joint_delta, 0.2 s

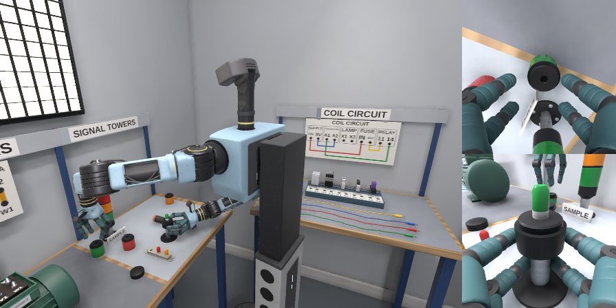R joints 7 15 -64 89 -25 5 127, 356 172 53, 42 90 -12, 91 -42 0, 42, tips 19 -27 130, 19 31 131, -19 18 131, -19 -16 131. L joints 90 61 -111 79 -85 70 51, 508 412 98, 0 -1 -100, 83 56 -1, 48, tips 19 32 131, 19 -32 131, -19 -32 131, -19 31 131. Torso joints 785. Base. Camera -428 721 674, 58 -76 -29, -80 -61 -2

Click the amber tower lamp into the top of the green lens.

R499500501499500502500485t500530486i500452474m500455466r500542469 L490491499481500492481500t500500500i500501500m500501500r500500500 B500500500
